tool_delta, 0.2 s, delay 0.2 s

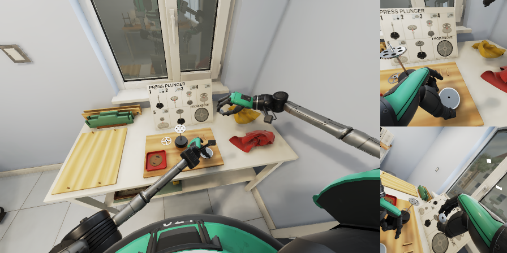R 152 394 456, -53 82 23, -75 -57 32, 17, tips 15 30 124, 24 63 126, 6 62 126, -11 43 56, -22 42 51. L 83 594 376, 54 82 18, 31 1 -95, 58, tips 15 3 124, 15 -96 126, 6 -44 75, -10 -40 66, -22 -39 59. Base. Head -9 47. Camera 1435, 0 74 67, 100 0 0

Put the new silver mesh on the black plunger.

R500500500500500500485t501512497i499494498m500494498r500500500l500500500 L492500528500500500499t500500500i500500500m500500500r501500500l500500499 B500500500
